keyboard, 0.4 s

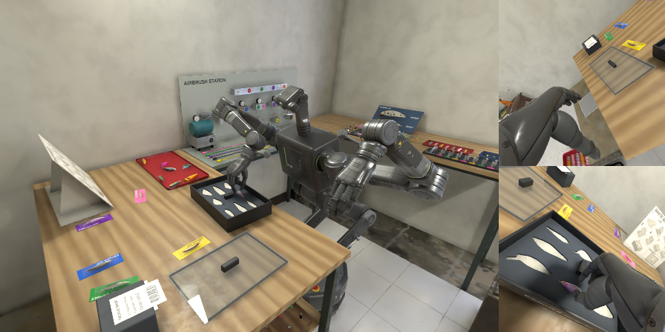R -48 563 1021, 0 100 1, -82 0 -57, 9, tips 15 30 124, 15 64 126, 6 43 74, -10 41 65, -21 39 60. L 270 408 657, 0 100 0, 77 0 64, 96, tips 15 12 123, 21 -106 124, 4 -106 125, -13 -107 122, -28 -104 102. Base. Camera 625, 0 41 91, 100 0 0

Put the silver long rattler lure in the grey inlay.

R> a71 r24 w58 q6 z13 thumb 0 -10 0 index 0 10 0 L> w1
